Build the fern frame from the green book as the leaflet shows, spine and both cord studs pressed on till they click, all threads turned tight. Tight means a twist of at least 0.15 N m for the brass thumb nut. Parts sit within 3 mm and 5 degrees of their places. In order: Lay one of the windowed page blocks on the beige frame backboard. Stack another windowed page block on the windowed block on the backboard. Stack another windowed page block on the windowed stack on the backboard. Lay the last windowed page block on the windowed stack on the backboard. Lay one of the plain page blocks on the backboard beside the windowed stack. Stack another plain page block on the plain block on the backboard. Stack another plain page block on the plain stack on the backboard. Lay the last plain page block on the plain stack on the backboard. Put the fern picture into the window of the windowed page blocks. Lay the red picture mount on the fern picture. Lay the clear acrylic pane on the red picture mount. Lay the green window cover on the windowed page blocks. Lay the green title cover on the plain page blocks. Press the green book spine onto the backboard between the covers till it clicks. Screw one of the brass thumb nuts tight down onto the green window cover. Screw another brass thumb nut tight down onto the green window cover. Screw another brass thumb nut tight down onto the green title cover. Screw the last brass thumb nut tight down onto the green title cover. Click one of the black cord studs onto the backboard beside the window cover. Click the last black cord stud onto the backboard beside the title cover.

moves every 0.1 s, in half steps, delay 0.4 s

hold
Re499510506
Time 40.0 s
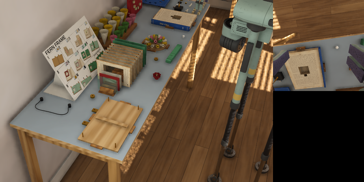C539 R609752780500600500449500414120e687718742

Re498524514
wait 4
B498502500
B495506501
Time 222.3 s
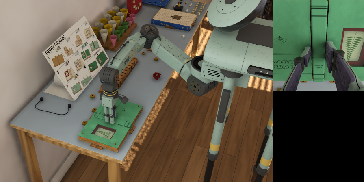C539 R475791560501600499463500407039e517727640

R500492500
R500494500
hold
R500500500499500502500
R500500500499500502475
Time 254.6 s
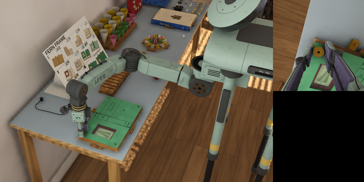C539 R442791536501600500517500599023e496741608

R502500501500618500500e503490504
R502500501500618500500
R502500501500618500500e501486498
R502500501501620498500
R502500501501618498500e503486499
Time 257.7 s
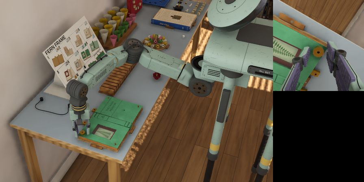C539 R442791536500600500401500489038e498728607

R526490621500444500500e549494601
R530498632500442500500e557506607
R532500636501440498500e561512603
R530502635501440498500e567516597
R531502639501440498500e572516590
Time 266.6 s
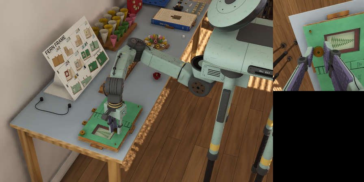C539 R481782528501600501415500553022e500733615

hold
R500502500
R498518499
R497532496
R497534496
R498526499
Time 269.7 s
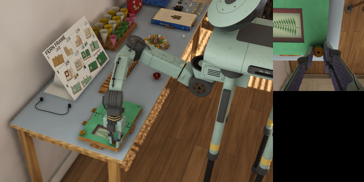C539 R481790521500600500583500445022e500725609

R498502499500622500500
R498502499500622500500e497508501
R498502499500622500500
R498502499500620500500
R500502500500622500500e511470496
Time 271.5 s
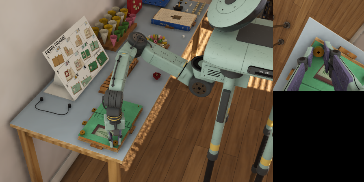C539 R481790520500600500401500484022e502720608

R500500500500376500500
R500500500500376500500e491530500
R502500501500376500500
R499500502500374500500e495524502
R499500502500376500500
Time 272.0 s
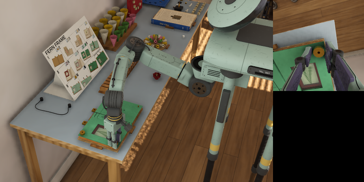C539 R481790520500600500452500412030e499727609

R500500500500378500500e495520497
R500500500500374500500
R500500500500374500500e495522497
R498502499500376500500
R498500499500374500500e495520496
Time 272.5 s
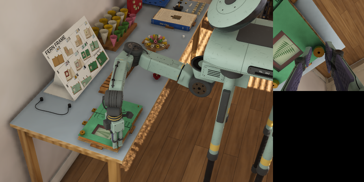C539 R481790521500600500566500425030e497735609

R500500500499376502500
R500500500499376502500e497516496
R500500500500376500500
R498500499500374500500e497514496
R498502499500374500500
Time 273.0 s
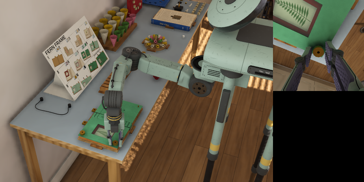C539 R481790521501600500598499517030e496740609

R500500500500374500500e498508495
R501500498500376500500e503482504
R500500500500374500500e503480504
R500498500499374502500
R500502500500392500489e499512502
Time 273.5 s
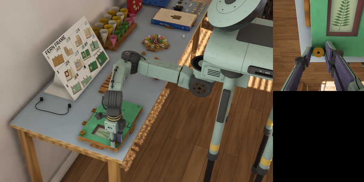C539 R481790520500600500528500596030e495745608

R500502500500476500500
R500500500500566500500
R499498502500616500500e503484504
R499498502500626500500
R499498502502626501496e504476502
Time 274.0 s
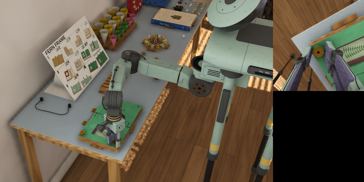C539 R481791520500600500433500574027e495744608

R499498502500624500500e504474500
R501498503500624500500
R501498503500626500500e505474503
R501498503500628500500
R502498501500626500500e506472501
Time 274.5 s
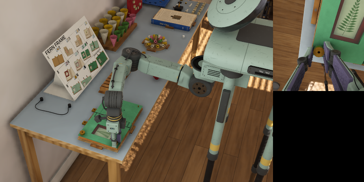C539 R481791520500600500527500596022e496741609

R502498501501624498500
R502498501501626498500e507468499
R502498501500624500500
R502498501500628500500e508468497
R503498499500624500500
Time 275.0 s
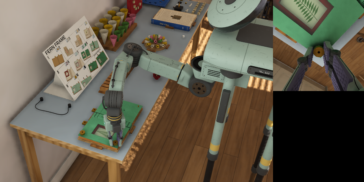C539 R481791520500600500599500516022e497735609

R503498499500624500500e509466495
R503498499500622500500e506478496
R503498499500626500500e501496498
R501498498500626500500
R501498498498626499500e498504499
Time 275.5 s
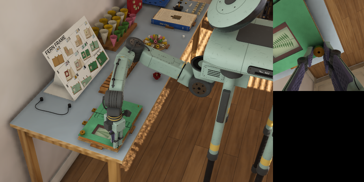C539 R481791521500600500557500418022e499728609

R499498497498624499500
R499498497500626500500
R499498497500626500500
R499498497500618500500
R499498497500574500500e508476497
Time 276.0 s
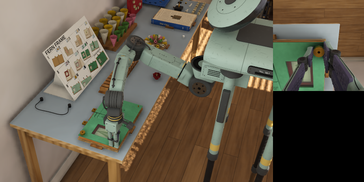C539 R481791521500600500451500413022e500725609

R499498497499530502500
hold
hold
R500498500500450500510
R500498500500400500508e490530506
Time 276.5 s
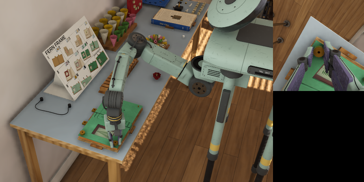C539 R481791520500600500401500484022e501720608

R500500500500376500500
R500502500500372500500e490534506
R500500500500374500500
R500500500500374500500e492530503
R501500503500374500500
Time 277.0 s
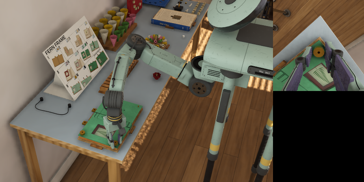C539 R481790520500600500418500443031e500723608

R499500502500374500500e494524499
R500500500500374500500
R500500500500376500500e495522497
R500500500500376500500
R499500502500374500500e495524497
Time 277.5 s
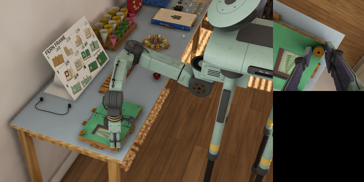C539 R481790521500600500517500401030e498732609

R498502499500378500500
R498500499500378500500e496518498
R500500500500374500500
R500500500499374502500e498512499
R500500500499376502500
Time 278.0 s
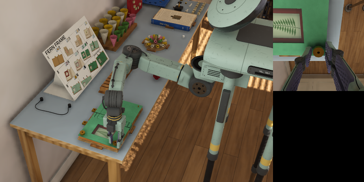C539 R481790521501600500599499483030e496740609

R498500499500374500500
R500502500500374500500e497516496
R500500500500376500500
R501498498500376500500e502486501
R501500498500374500500e503480504
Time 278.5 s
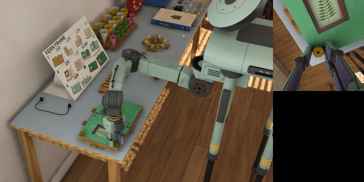C539 R481790521500600500558500582030e495745608

R500500500499374502500
R500500500500392500489e499508502
R500502500500472500500
R500500500500566500500
R499500502500616500500e503482499
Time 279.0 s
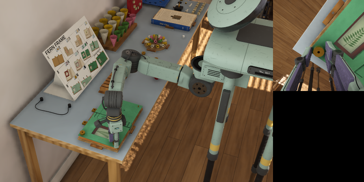C539 R481790520500600500452500588030e495744608

R499500502500624500500
R499500502500626500496e504478502
R499500502500626500500
R499500502500626500500e504474500
R500500500500626500500
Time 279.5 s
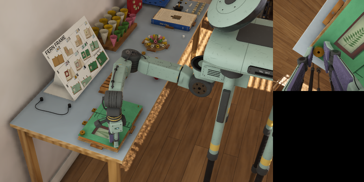C539 R481791520500600500494500600022e496742609

R502500501500626500500e504476500
R502500501500626500500e506472501
R502500501500626500500
R502500501501628498500e506474501
R502500501501626498500
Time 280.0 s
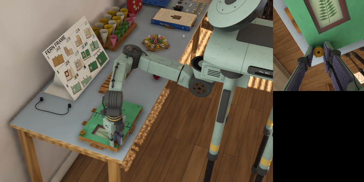C539 R481791520500600500588500548022e497736609

R502500501500624500500e509466500
R502500501500624500500
R502500501500626500500e510466498
R502500501500628500500e505482498
R501500498500624500500e501496498
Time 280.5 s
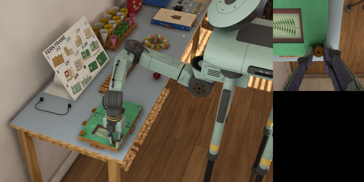C539 R481791520500600500588500452022e498731609

R501500498500626500500
R501500498500624500500e499500497
R500500500500624500500e498504499
R500500500500624500500
R500500500500626500500e508474497
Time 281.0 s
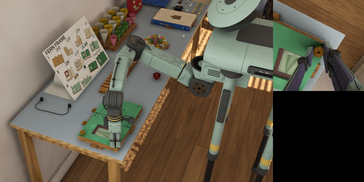C539 R481791520500600500494500400022e500725609

R500500500500620500500
R500500500500574500500
R500500500500530500500
hold
hold
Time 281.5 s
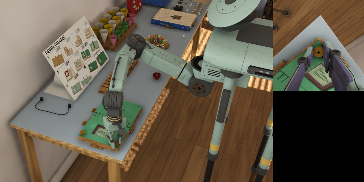C539 R481791520500600500408500462022e500723608

R500500500500450500510e498508504
R500500500500400500508
R500500500500378500500e490532506
R499500502500376500500
R502500501500376500500e491532505
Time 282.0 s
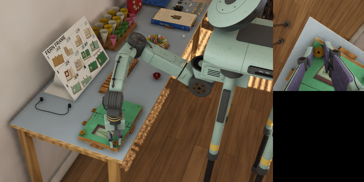C539 R481791520500600500402500481022e501721608

R502500501500378500500
R500500500500374500500e493528501
R498500499500376500500
R500500500500374500500e494524499
R499500502500372500500
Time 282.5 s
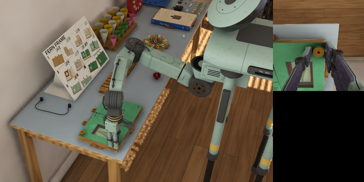C539 R481791520500600500483500401030e498730609

R499500502502374501500e495522497
R500502500502374501500
R498500499500374500500e496518498
R500500500500376500500
R500500500500374500500e497516501
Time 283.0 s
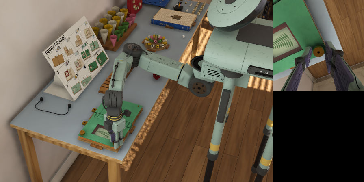C539 R481791521500600500581500442030e497737609

R501502498500376500500
R498500499500376500500e497516496
R498500499500374500500
R500500500500376500500e498514499
R500500500500374500500
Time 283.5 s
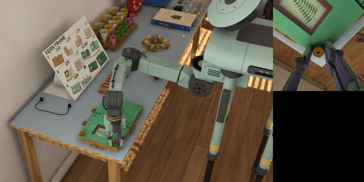C539 R481791521500600500592500538030e496741609

R500500500500376500500e501488498
R501500498500378500500e503480504
R500498500500374500500e502486501
R500500500500390500489
R500502500500476500500
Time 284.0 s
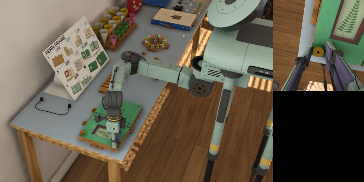C539 R481791520500600500506500600030e495746608

R500502500500566500500e502492505
R500500500500616500500
R499498502500626500500e505476504
R499498502500626500500
R499498502502624501496e505478504
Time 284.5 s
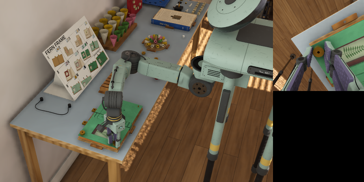C539 R481791520500600500451500587023e495744608

R499498502502626501500
R501498503502626501500e505474503
R501498503500624500500
R501498503500626500500e506470501
R501498503500626500500
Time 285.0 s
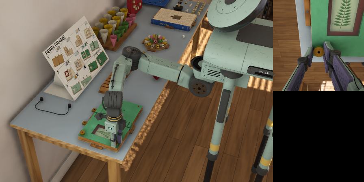C539 R481791520500600500558500581022e496739609

R502498501500624500500e507470499
R502498501500624500500
R502498501501624498500e508468497
R502498501501624498500
R503498499500626500500e509464495
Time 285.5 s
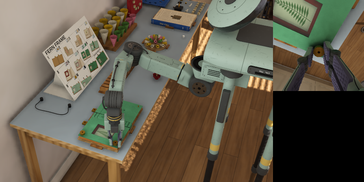C539 R481791520500600500598500482022e498732609

R503498499500626500500e505480498
R503498499500626500500e501496498
R501498498500624500500
R501498498500626500500e498504499
R501498498500624500500
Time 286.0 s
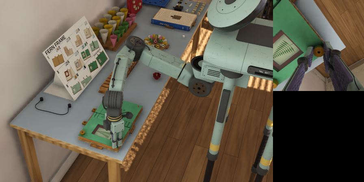C539 R481791521500600500537500407022e500726609

R499498497500624500500
R499498497500624500500
R499498497500618500500e510468494
R499498497500576500500
hold
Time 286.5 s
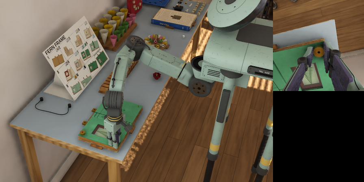C539 R481791521500600500426500433022e500724609

hold
hold
R500498500500452500510
R500498500500406500508e491528505
R500498500500386500500
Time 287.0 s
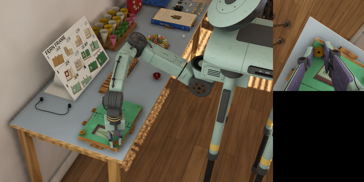C539 R481791520500600500401500484022e501720608

R500502500500384500500e491530505
R500502500500384500500
R500500500500384500500e493528505
R502500501500384500500
R499500502500384500500e495524502
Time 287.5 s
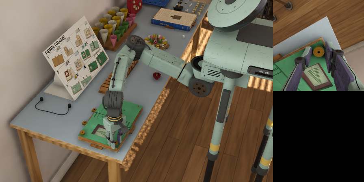C539 R481791520500600500438500421030e499726609

R499500502500384500500
R500500500500384500500e495520497
R500502500500384500500
R500500500500382500500e495522497
R500500500500382500500
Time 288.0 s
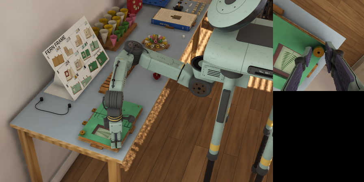C539 R481791521500600500528500404030e498732609

R498500499500384500500e496518498
R498500499500382500500
R498500499500382500500e497512496
R500500500500382500500
R500500500499384502500
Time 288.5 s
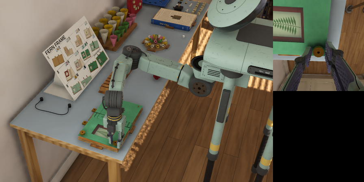C539 R481791521501600500599499486030e496740609

R500500500499382502500e498514499
R500502500502384501500
R500500500502382501500
R500500500500382500500e498514499
R500500500500382500500e503482504
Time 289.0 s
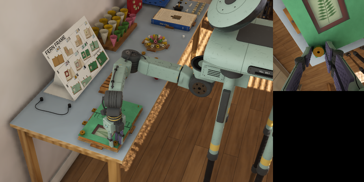C539 R481791520500600500561500579030e496744609

R500500500500400500469e504472502
R500500500500478500500
R500500500500562500500e503486504
R499500502500610500500
R499500502500620500500e504480502
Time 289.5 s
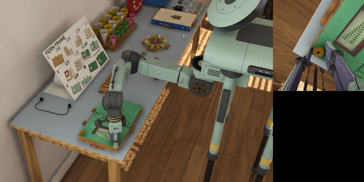C539 R481791520500600500464500593029e496743608

R499500502500618500500
R499500502500618500500e505478504
R501500503500618500500
R501500503500620500500e505476503
R501500503500618500500
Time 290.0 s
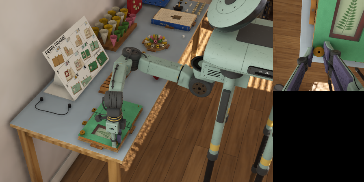C539 R481791520500600500543500590022e496740609

R501500503500620500500e506472501
R502500501500620500500
R502500501500618500500e507470499
R504500502500620500500
R504500502500616500500e510468498
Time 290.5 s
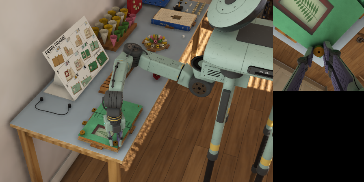C539 R481791520500600500600500506022e497734609

R502500501500616500500
R503500499500616500500e509470495
R503500499500618500500e501494498
R503500499500618500500
R501500498500616500500
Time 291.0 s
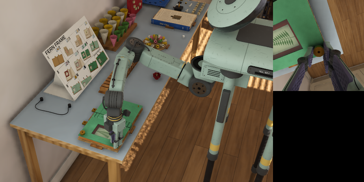C539 R481791521500600500563500422022e499728609

R501500498500616500500e498504499
R501500498500618500500
R501500498498610499500
R499500497500570500500
R499500497500530500500
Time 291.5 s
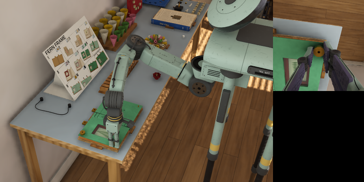C539 R481791521500600501454500411022e500725609

hold
hold
R501500498500500500516
hold
hold
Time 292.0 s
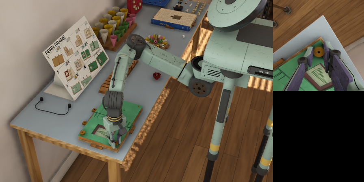C539 R481791521500600501415500447022e500723608

hold
hold
hold
R499496502
R501480507500492500500e501508512
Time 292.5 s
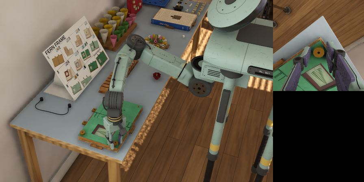C539 R481791520500600501415500447038e500723608

R505464518500484500500e502516523
R514464549500474500500e514514553
R524474585500464500500e530512581
R531488610500458500500e548512608
R535496621500456500500e560518611
R537500627501456498500e574514613
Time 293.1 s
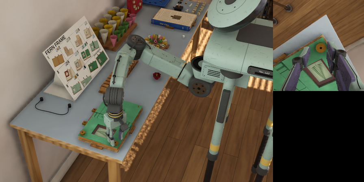C539 R482786523500600500420500440038e500725610

R538502629501454498500e588512612
R537502627501456498500
R537502627503456499500
R536500628503456499500
R535500626503456499500e616536578
